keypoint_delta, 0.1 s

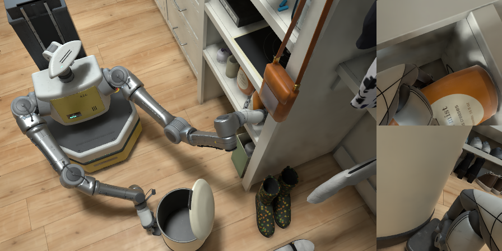R -197 1795 394, 29 95 -15, 21 -22 -95, 0, tips 23 48 87, 19 51 134, 6 47 80, -11 43 72. L 289 1196 782, 28 31 91, -96 0 29, 56, tips 12 -10 134, 25 -84 135, 6 -81 135, -11 -78 131. Camera 1823, -1 87 49, 100 1 0

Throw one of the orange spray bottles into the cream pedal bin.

R499507500498501506500499497t500500500i499505502m500500500r500500500 L500500499516499495484499505t501479497i499511498m500506498r500500500
